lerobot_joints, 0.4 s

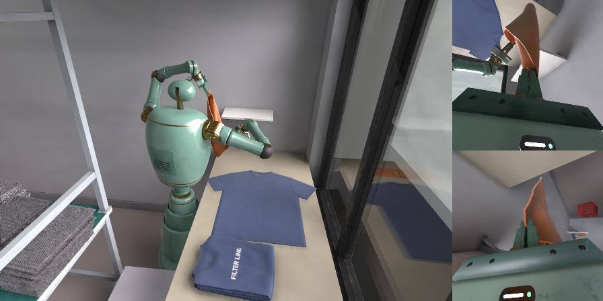R joints 38 66 -34 124 115 -65 -33, 423 -183 1056, 25 74 -62, -96 11 -26, 3. L joints 139 22 -78 103 146 -101 63, 359 -15 1366, 38 -34 -86, 83 54 15, 3. Torso joints 363. Base. Camera -1191 -948 1877, 79 40 -47, 46 -89 1
{"right_j1.pos": 38.2, "right_j2.pos": 66.2, "right_j3.pos": -34.1, "right_j4.pos": 124.2, "right_j5.pos": 115.4, "right_j6.pos": -65.1, "right_j7.pos": -32.6, "right_grip.pos": 2, "left_j1.pos": 139.5, "left_j2.pos": 21.7, "left_j3.pos": -78.1, "left_j4.pos": 103.0, "left_j5.pos": 145.6, "left_j6.pos": -101.3, "left_j7.pos": 62.9, "left_grip.pos": 2, "t1.pos": 362.9, "forward.pos": 0.0, "left.pos": 0.0, "turn_left.pos": 0.0}

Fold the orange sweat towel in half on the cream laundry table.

{"right_j1.pos": 41.9, "right_j2.pos": 71.5, "right_j3.pos": -32.4, "right_j4.pos": 116.7, "right_j5.pos": 123.4, "right_j6.pos": -75.6, "right_j7.pos": -41.4, "right_grip.pos": 0, "left_j1.pos": 138.8, "left_j2.pos": 16.6, "left_j3.pos": -81.2, "left_j4.pos": 104.6, "left_j5.pos": 142.5, "left_j6.pos": -100.6, "left_j7.pos": 64.8, "left_grip.pos": 0, "t1.pos": 362.9, "forward.pos": -0.1, "left.pos": -0.1, "turn_left.pos": 0.0}
